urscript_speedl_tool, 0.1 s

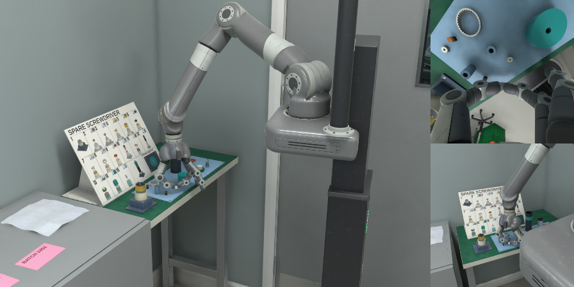R -143 870 1954, 3 100 -8, 94 -1 34, 4, tips 0 -15 158, 30 95 176, 0 12 160, -30 94 176. Base. Camera 899, 0 34 94, 100 0 0

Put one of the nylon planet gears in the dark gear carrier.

speedl(in_tool([0.025, 0.019, -0.009, 0.07, -1.00, 0.22]), a=5)
rq_move(255)
set_thumb([0.000, 0.000, 0.000])
set_index([0.000, 0.000, 0.000])
set_middle([0.000, 0.000, 0.000])
set_ring([0.000, 0.000, 0.000])
set_base([0.000, 0.000, 0.00])
